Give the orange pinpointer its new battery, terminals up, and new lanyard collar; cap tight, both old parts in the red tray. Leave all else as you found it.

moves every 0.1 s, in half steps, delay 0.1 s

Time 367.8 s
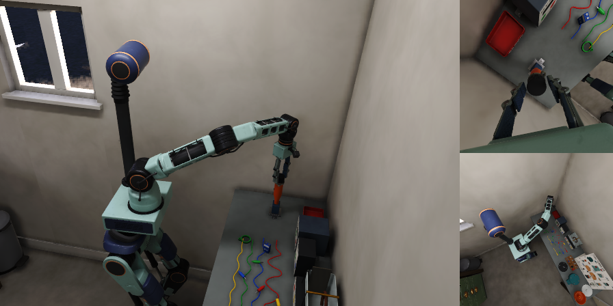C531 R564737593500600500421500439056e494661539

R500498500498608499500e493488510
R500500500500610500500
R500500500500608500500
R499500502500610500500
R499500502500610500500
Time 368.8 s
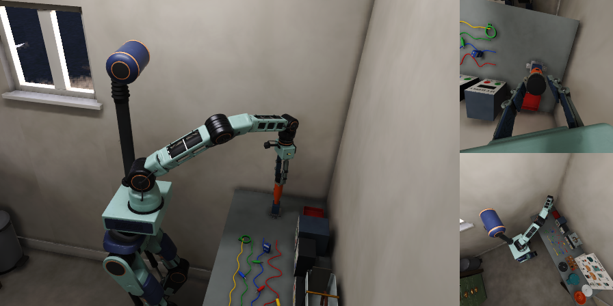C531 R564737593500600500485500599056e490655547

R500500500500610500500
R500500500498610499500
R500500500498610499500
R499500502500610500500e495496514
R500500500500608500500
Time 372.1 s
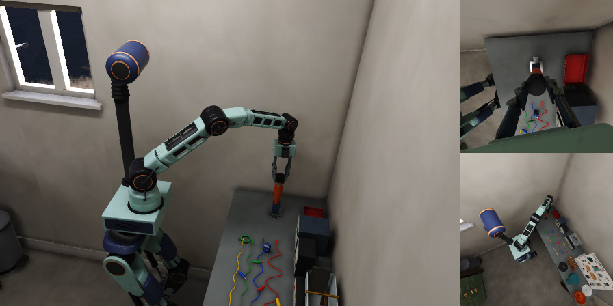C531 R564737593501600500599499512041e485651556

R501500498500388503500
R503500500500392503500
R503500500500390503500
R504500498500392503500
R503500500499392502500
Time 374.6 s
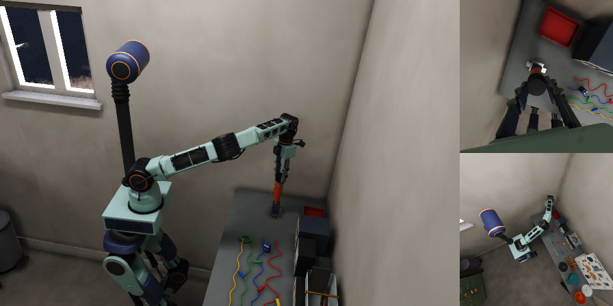C531 R564736593501600500551500414041e496666535

R500502500499494502500
hold
R498502499500500500500
hold
hold
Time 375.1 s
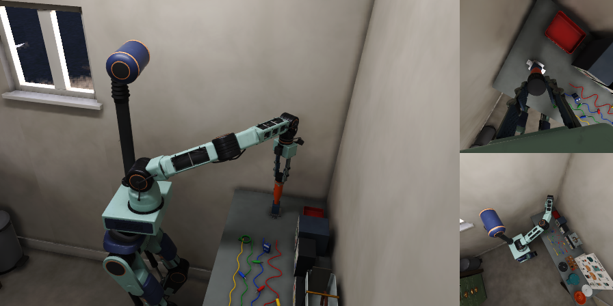C531 R564736593500600500561500421041e497667536

R500488500
R498474499e500500500
R493460492500504500500
R486456482500508500500
R468476466500514500500
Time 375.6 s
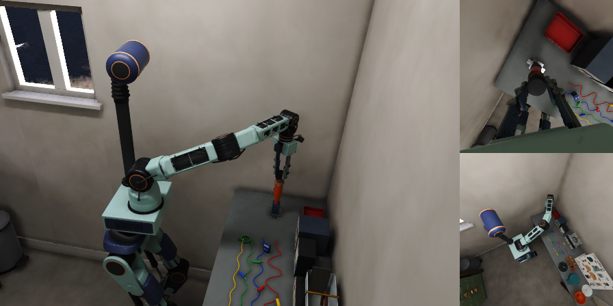C531 R563731592500600500560500420041e496666535

R453510453500522500500
R452548450502528501500
R457578457500532503500e486500438
R466596468500532503500e496514455
R476602475500532500500e502520470
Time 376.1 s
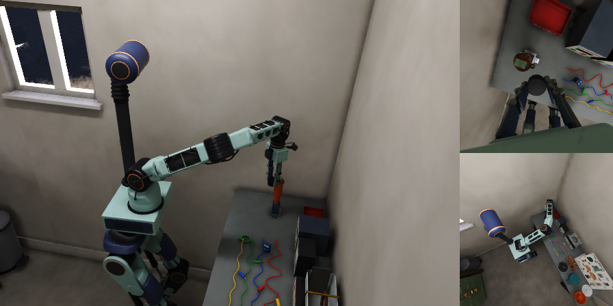C531 R552737581501600500541500409041e490659519

R481606481500532500500
R485608487500532500500
R489604487500530500500
R488604489500528500500
R493588492500522500500e516536499
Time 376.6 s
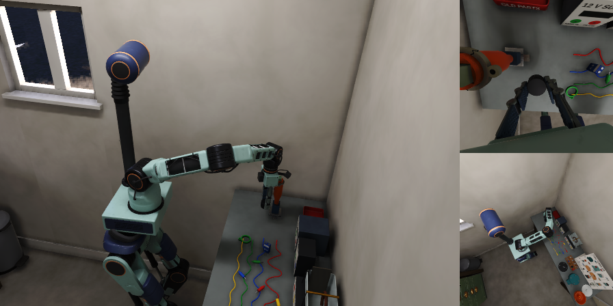C531 R547767576500600500512500401041e492666514

R495572496500514500500e514534498
R497554498500508500500e512526501
R498542499e509520501
R500526500e506514502
R500516500e503508502
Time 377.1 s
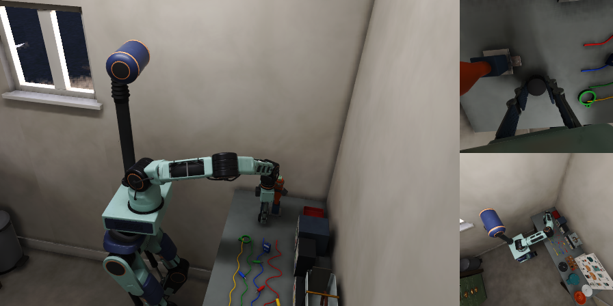C531 R546785575499600500499500400041e496675515

R500508500e502504501
Re500502500
hold
hold
R500506500500500500521
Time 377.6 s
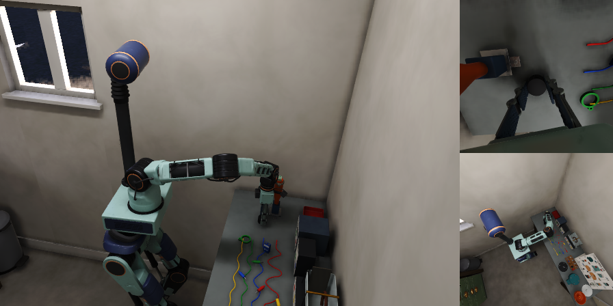C531 R546787575500600500499500400041e496675515

hold
hold
hold
hold
hold
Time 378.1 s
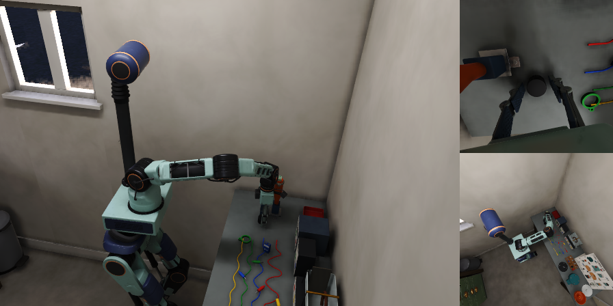C531 R546788575500600500499500400062e497676515

hold
hold
R500486500
R500472500
R497454500499500494500
R493438502498502489483
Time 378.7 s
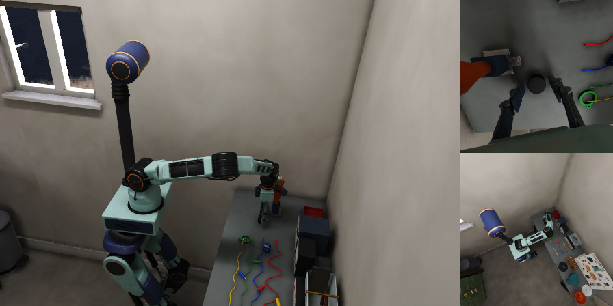C531 R546784575500600500499500400062e496674515

R489426509497504480500e465430497
R484426515497506473500
R484426518496506468500
R490424520496506465500
R498424526495506462500
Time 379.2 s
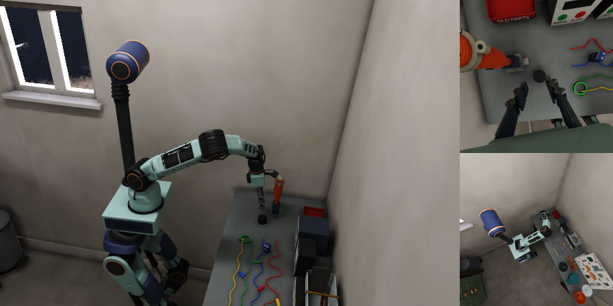C531 R542764578525597497494498400045e485653516

R509426529497508463500e451436546
R518428530496508465500e459450547
R525428530494508464500e467460548
R531434532495508462500
R538436533495508462500
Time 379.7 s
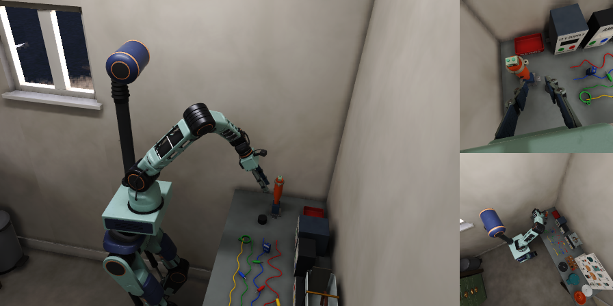C531 R546743586556582491487498401045e472636529

R541438532496506465500
R540444529498506466500
R532460521497504473500
R521474515497502483500
R510488507499502492500
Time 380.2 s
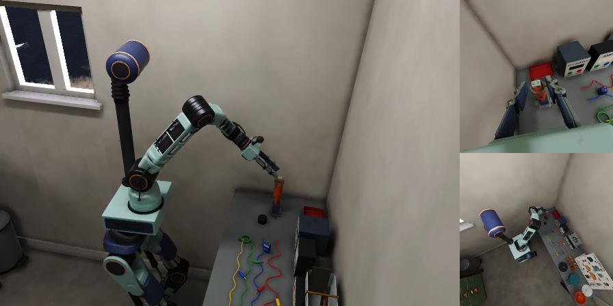C531 R556729594577562485481500402045e471634540

hold
hold
hold
hold
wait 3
R504508498
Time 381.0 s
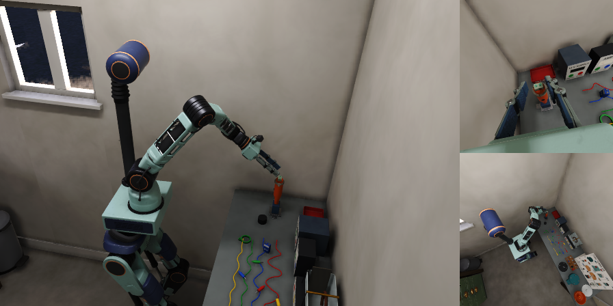C531 R556728594578561484480500402045e471634541

R507516498
R514526498500498500500e524520495
R518532499
R517530497
R511520498
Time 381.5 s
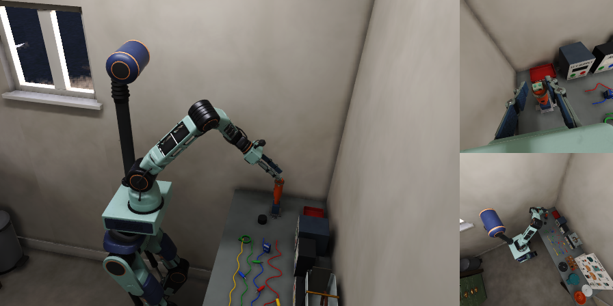C531 R560735593578561485481500402045e476638541

hold
hold
hold
hold
R500500500500500500460
R500500500500500500460
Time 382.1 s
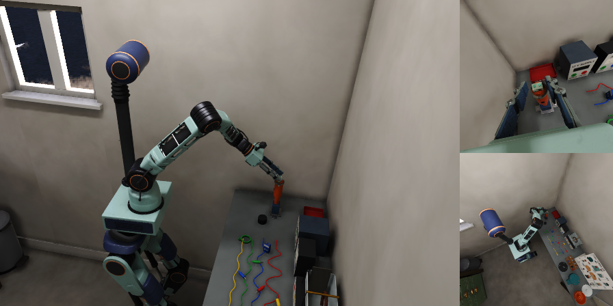C531 R561736593578561485481500402045e477640541

R500500500500500500460
R500502500500500500462
hold
hold
hold
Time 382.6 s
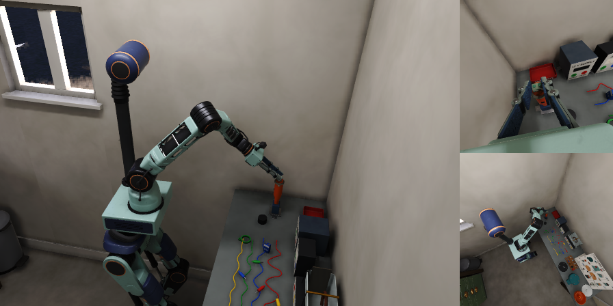C531 R561736593578560485481500402025e477640541

hold
R500490500
R500478500
R500458500
R504446498500498500500
R516452492
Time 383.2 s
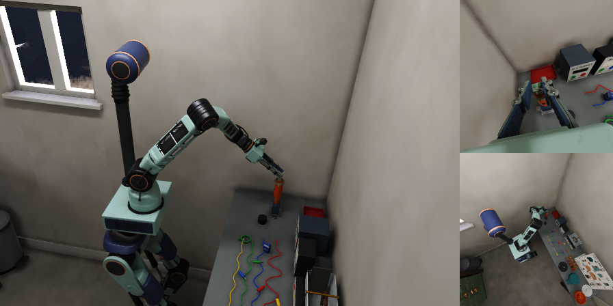C531 R561730593578561485482500402025e474637541

R529468484500496500500
R550498475501490498500e508508471
R568524465501486498500e527524463
R575544461500484500500e535536462
R574552463500484500500e539542464
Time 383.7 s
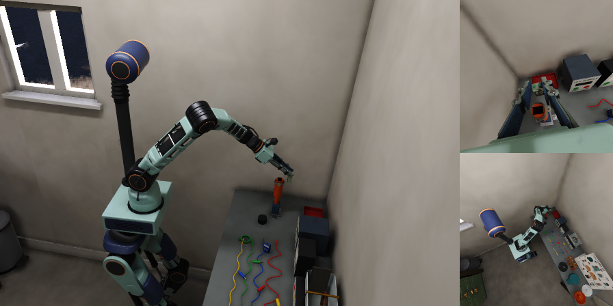C531 R573728587579561492490500401025e474636534

R569562463501484498500e543550465
R565570466501484498500e545554466
R560578469500484500500e546562464
R552582473500484500500
R544588477501484498500
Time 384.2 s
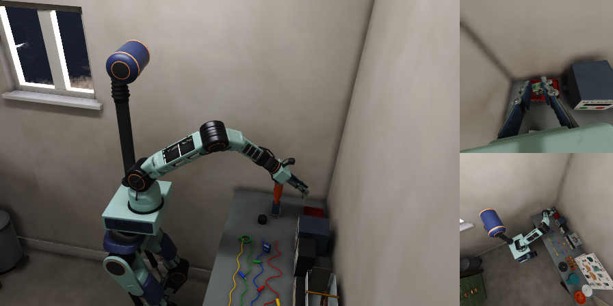C531 R591746578579561503504500400025e485650525

R538590478501484498500
R531584485500486500500
R521572488500488500500
R512550494
R504528498
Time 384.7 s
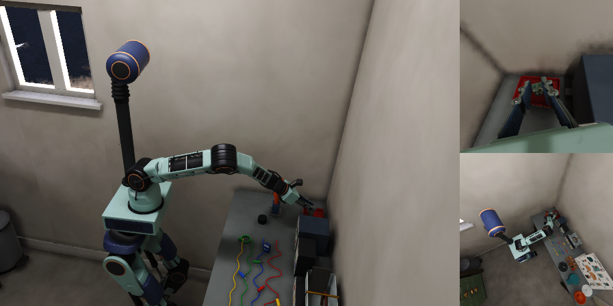C531 R600768573578561513517500401025e495669518

Re503514492
hold
R500500500500498500500
hold
hold
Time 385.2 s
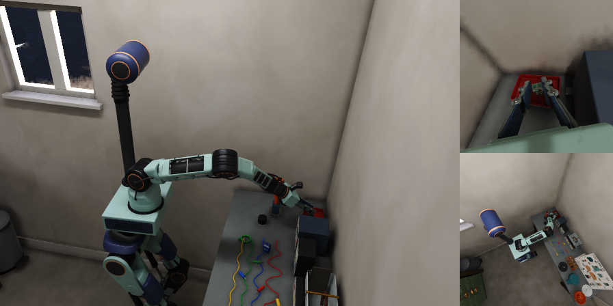C531 R600770574578561514518500402025e496673516

R498504499
R497510498
R494520498
R496526499
R498530499
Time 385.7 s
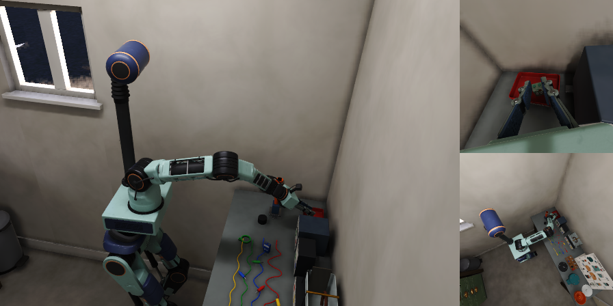C531 R599773573578561514518500402025e496675515

R498528499
R500522500
R500512500
R499506502
R497506500
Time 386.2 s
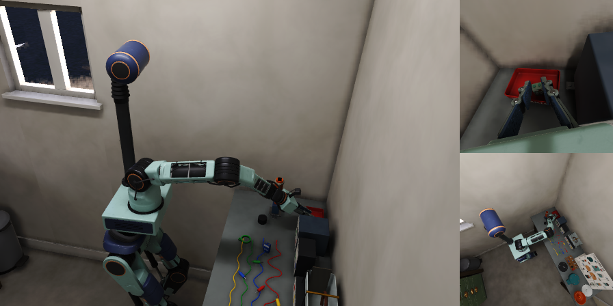C531 R600778573579560514518500402025e498680514

hold
hold
R497506500499500502515
hold
hold
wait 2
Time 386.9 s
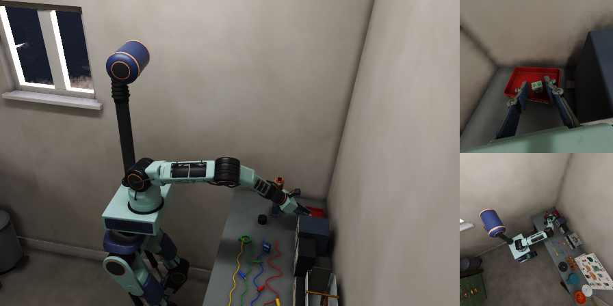C531 R599779573578560514517500402040e498680515

hold
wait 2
R497488500
R490478500
R471470499500496500500
R451468499500490500505
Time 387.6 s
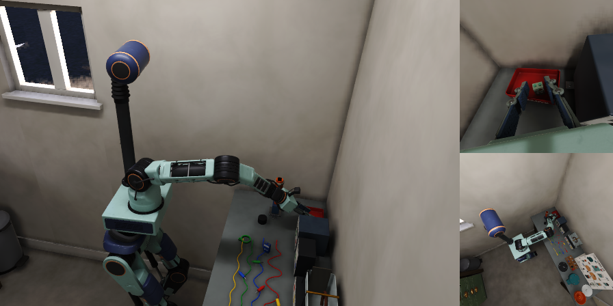C531 R598776573578561514518500402040e497678515

R428476500500484500500
R408488500500478503500e461476435
R399496493500474503500e454500407
R395500485499472502500e445522388
R398500473499472502500e433534382
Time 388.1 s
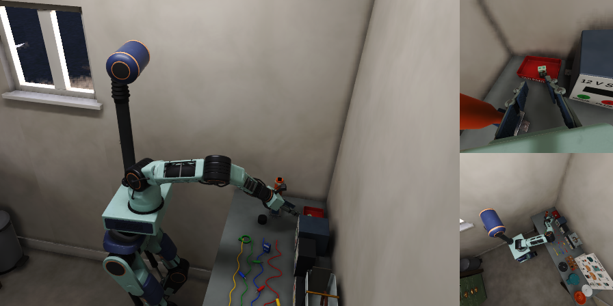C531 R577771572574561526533500406045e488671499

R402500461500472503500e417536383
R414500445500472503500e405530393
R425500433499472502500e397518407
R436500418499472502500e397500427
R450502409500472503500e408476453
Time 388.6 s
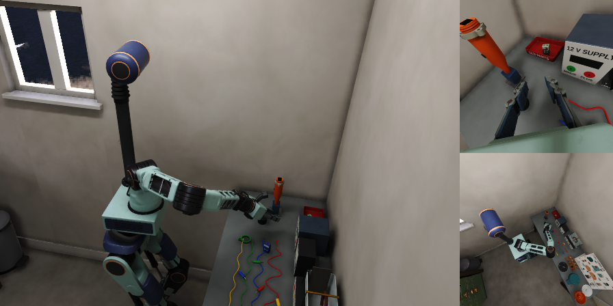C531 R552771559565563543556499417045e465678470

R465502402500472503500
R475502398500472503500e465436511
R484502399498472503500e496432532
R496500408499476502500e519442541
R499500430499482502500e527460537
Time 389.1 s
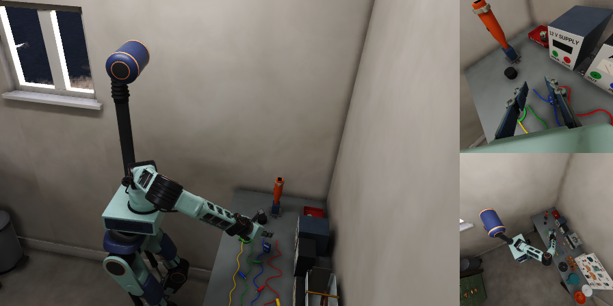C531 R542771533550564558576500435045e449666467

R501498454499488502500e523476526
R500500476e514488515
Re505496506
hold
hold
